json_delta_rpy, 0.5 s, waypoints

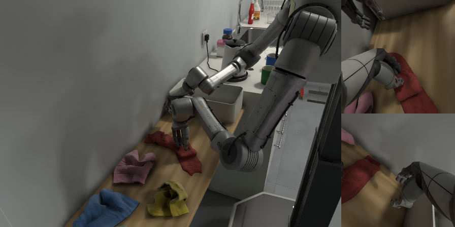R 589 -40 91, -1 0 -100, 100 7 -1, 59, tips 12 13 134, 25 88 136, 6 89 135, -11 89 132. L 485 134 30, -21 27 -94, -58 74 34, 19, tips 16 -32 134, 25 -68 135, 6 -66 135, -11 -69 131. Camera 139 1014 818, 35 -77 -54, -92 -38 -6

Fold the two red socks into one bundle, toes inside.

{"right": {"position": {"x": 0.4, "y": -0.1, "z": -0.1}, "rotation": {"roll": 0.0, "pitch": -0.6, "yaw": 0.4}, "thumb": {"thumb_x": 0.2, "thumb_y": -1.0, "thumb_z": -0.2}, "index": {"index_x": 0.0, "index_y": -0.1, "index_z": 0.1}, "middle": {"middle_x": 0.0, "middle_y": -0.2, "middle_z": 0.0}, "ring": {"ring_x": 0.0, "ring_y": -0.1, "ring_z": 0.0}}, "left": {"position": {"x": 0.0, "y": 0.0, "z": 12.0}, "rotation": {"roll": -0.8, "pitch": -0.4, "yaw": 0.0}, "grip": 0.24, "thumb": {"thumb_x": -0.5, "thumb_y": 3.4, "thumb_z": -0.2}, "index": {"index_x": -0.5, "index_y": -3.8, "index_z": -0.3}, "middle": {"middle_x": -0.2, "middle_y": -6.2, "middle_z": 0.5}, "ring": {"ring_x": -0.2, "ring_y": -4.0, "ring_z": 0.0}}}
